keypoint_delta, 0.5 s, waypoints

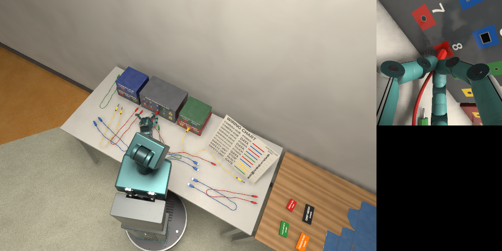R -126 1594 916, 44 35 83, 85 -47 -25, 0, tips 0 -11 152, 2 1 148, -9 5 152. Base. Camera 2449, 7 88 47, 100 -8 0

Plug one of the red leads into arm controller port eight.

R505499510500499501500499500t500503499i503502502m505497498 B500500500
